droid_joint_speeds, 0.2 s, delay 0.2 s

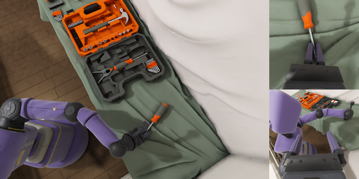R joints 117 40 -15 99 -50 95 8, 273 -97 305, 3 93 -37, 100 -4 -1, 68. L joints 113 19 -89 48 -131 82 81, 622 218 24, 51 49 -70, 75 -65 9, 8. Torso joints 102. Camera 559 186 772, -5 27 -96, 97 26 3

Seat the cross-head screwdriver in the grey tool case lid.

[0.00, 0.00, 0.00, 0.01, 0.00, 0.00, 0.01, 0.00, 0.00, -0.01, 0.00, -0.02, 0.00, 0.01, 0.00, 1.00, 0.000]
